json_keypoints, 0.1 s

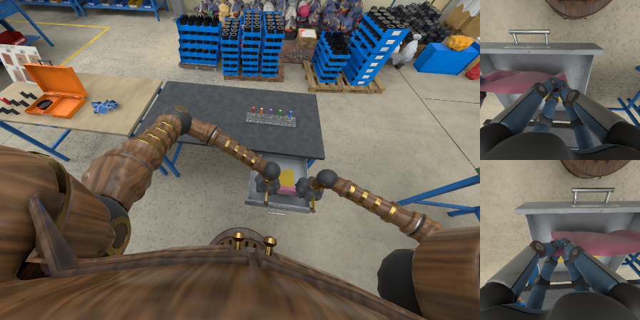R 447 -291 852, 10 6 -99, 70 70 11, 1, tips 0 -8 180, 11 0 184, 0 13 181, -11 3 181. L 442 -89 861, 9 -5 -99, -70 70 -10, 0, tips 0 6 182, 13 0 184, -1 -12 184, -12 -4 181. Base. Camera 103 7 1742, 50 8 -86, 15 -99 0
{"right": {"points": [435.0, -298.1, 971.0, 439.3, -298.6, 850.6, 454.2, -283.7, 852.9], "thumb": [0.0, -8.2, 179.8], "index": [10.6, -0.1, 183.9], "middle": [-0.2, 12.7, 180.9], "ring": [-10.9, 3.5, 181.0]}, "left": {"points": [430.8, -82.6, 980.3, 435.0, -81.7, 860.0, 449.1, -95.8, 862.0], "thumb": [0.0, 5.8, 181.8], "index": [12.7, 0.0, 183.7], "middle": [-0.6, -11.7, 184.3], "ring": [-11.9, -4.1, 180.9]}, "base": [0.0, 0.0, 0.000]}

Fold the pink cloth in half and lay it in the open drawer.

{"right": {"points": [415.1, -298.3, 955.5, 418.6, -298.5, 835.2, 432.7, -284.4, 837.2], "thumb": [0.0, 8.8, 169.1], "index": [-19.8, -0.3, 165.8], "middle": [-0.2, -13.2, 164.5], "ring": [15.7, 0.2, 164.2]}, "left": {"points": [410.1, -81.9, 963.0, 413.7, -80.9, 842.7, 427.8, -95.0, 844.6], "thumb": [0.0, -15.1, 170.8], "index": [-18.5, 0.2, 164.0], "middle": [-0.4, 20.2, 165.5], "ring": [14.2, -0.3, 164.7]}, "base": [0.1, 0.0, 0.000]}
